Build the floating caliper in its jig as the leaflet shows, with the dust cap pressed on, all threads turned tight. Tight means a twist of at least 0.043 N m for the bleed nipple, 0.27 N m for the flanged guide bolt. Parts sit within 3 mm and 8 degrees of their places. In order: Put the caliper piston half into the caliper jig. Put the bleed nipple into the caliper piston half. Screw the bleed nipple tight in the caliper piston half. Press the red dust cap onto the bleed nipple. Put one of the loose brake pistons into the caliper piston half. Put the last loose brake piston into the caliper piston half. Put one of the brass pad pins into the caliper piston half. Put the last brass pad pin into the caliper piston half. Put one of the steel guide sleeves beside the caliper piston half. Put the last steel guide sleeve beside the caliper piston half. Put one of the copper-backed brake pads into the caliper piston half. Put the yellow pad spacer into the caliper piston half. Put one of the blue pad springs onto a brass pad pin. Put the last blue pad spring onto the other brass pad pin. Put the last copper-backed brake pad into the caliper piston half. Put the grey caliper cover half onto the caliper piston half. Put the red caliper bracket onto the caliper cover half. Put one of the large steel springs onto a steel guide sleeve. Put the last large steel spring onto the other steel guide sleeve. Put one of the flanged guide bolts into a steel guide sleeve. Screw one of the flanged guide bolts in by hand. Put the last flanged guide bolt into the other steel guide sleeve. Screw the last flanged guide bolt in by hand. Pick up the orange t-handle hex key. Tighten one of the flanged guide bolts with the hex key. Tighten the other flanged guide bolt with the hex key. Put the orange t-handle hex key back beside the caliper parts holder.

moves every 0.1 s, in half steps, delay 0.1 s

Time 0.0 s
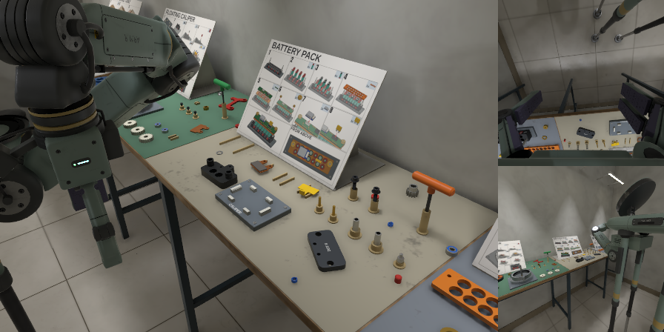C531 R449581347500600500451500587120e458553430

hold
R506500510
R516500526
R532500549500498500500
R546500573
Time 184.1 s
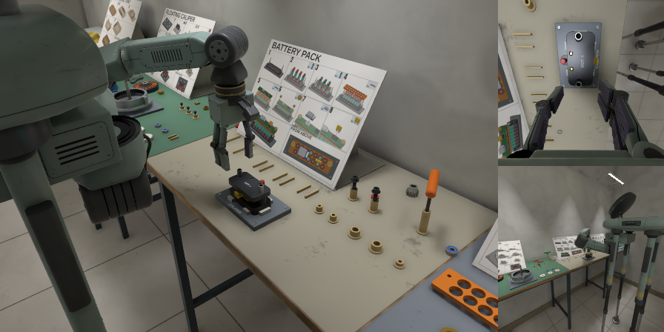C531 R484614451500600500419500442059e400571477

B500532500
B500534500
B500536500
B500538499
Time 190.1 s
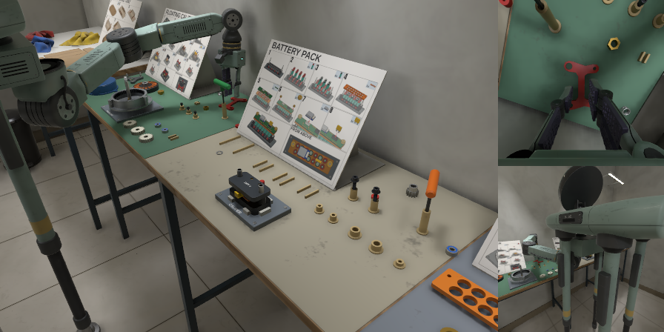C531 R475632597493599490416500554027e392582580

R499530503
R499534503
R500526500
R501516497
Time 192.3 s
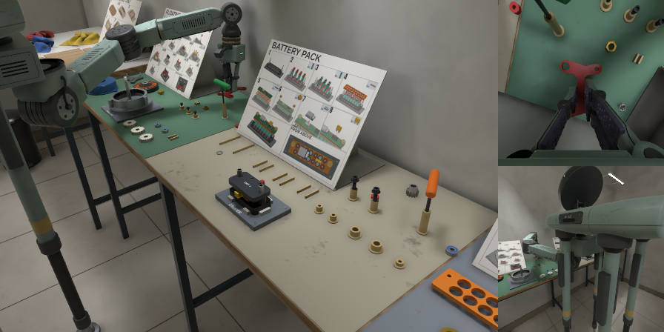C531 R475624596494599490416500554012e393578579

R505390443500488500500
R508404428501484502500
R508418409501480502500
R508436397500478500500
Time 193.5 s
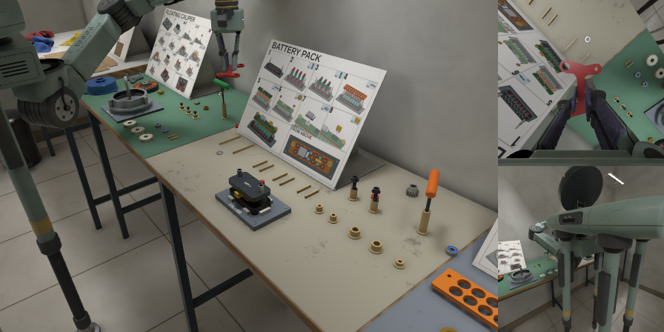C531 R480589534499600490401500510012e398554567

R510500374497474499500e553508472
R510502374499474498500e557512467
R511500376499472498500e559508459
R511500376497472499500e557498451
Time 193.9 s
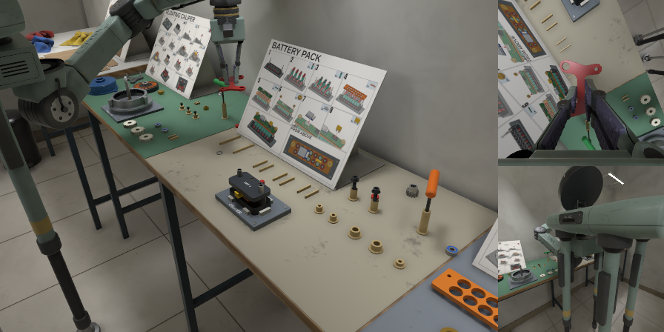C531 R482589507501600490400500490012e410556560

R510498377497472499500e563504446
R510500377499474498500e559500439
R511500379499474498500e562508432
R511500379497472499500e559506427
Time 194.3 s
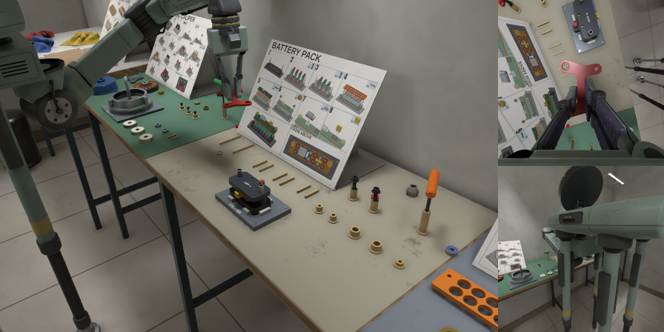C531 R484589480503599490405500470012e423556548

R510508382497474499500e549498423
R509516384499474498500e548506422
R508534397499478498500e547526434
R507554411497482499500e538530447
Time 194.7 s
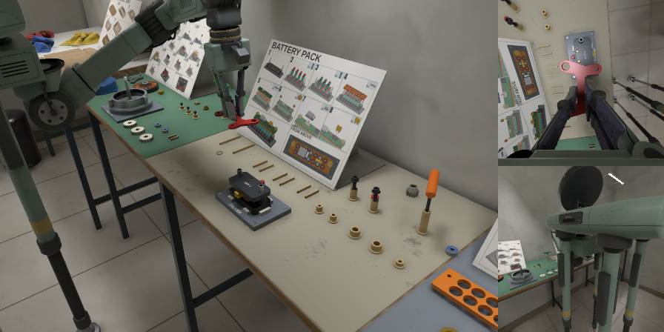C531 R486590454505599491412500452012e434557531

R507570438497486499500e527530467
R505576457497490499500
R502576476497494499500
R502572487
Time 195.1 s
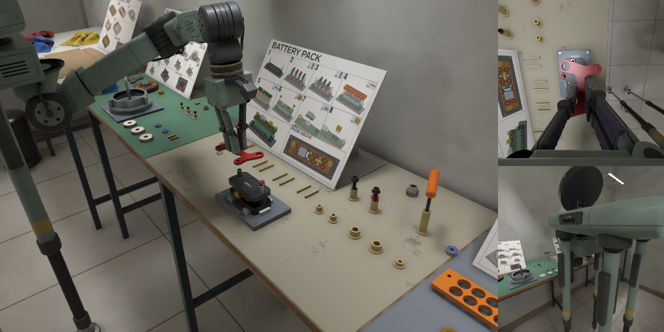C531 R487604439507599490418500443012e441563523

R501556497
R500538500
R500518500
hold
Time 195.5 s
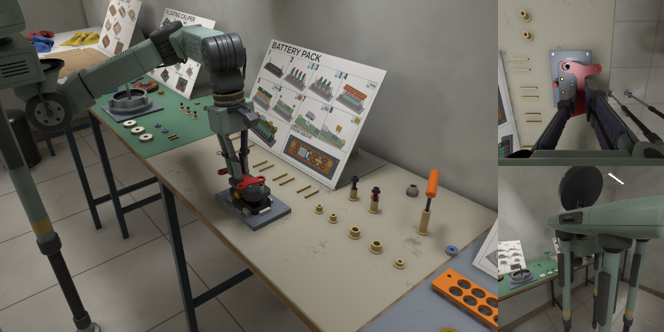C531 R487616438507599490419500442012e443568524

hold
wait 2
R499502503
R499504503502500499500
R501508502
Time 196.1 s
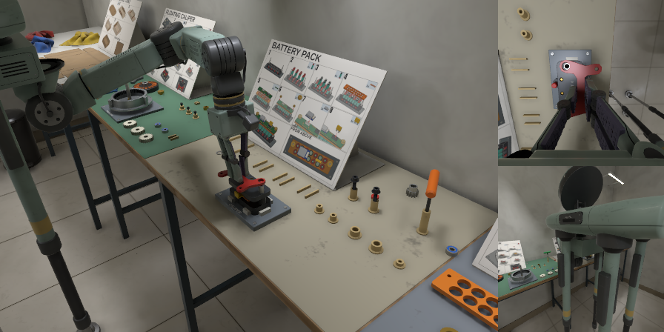C531 R487617438507599490419500442012e443569524

R500510500
R500512500
R500512500
R500512500
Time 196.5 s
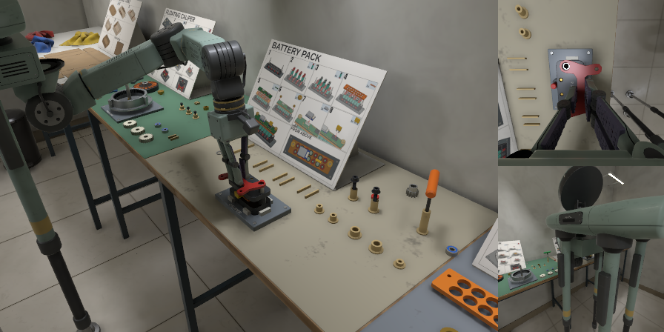C531 R487619438507599490419500442012e443569524

R500510500
R500510500
R500512500
R500508500
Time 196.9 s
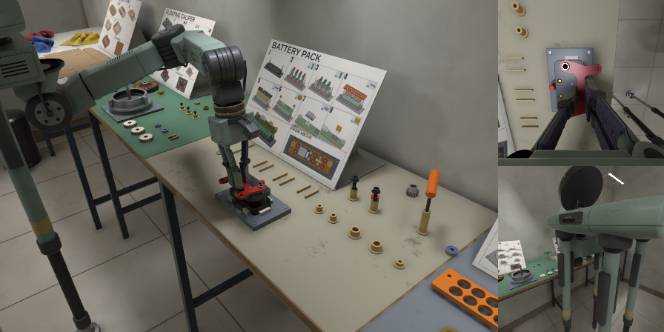C531 R487622438507599490419500442012e443571525

hold
hold
R500500500500500500510
hold
hold
